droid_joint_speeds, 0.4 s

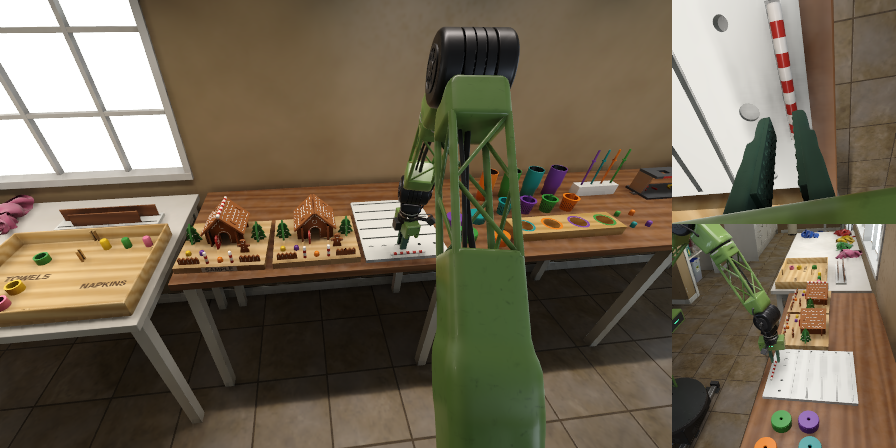R joints 11 45 107 5 26 70, 836 -138 29, 5 3 -100, -100 -8 -5, 17. Torso joints 615. Base. Camera 27 185 757, 80 -9 -60, -11 -99 0

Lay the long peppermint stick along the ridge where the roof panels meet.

[0.05, 0.05, -0.04, -0.16, 0.07, 0.27, 0.83, 0.000, 0.000, 0.000, 0.000]
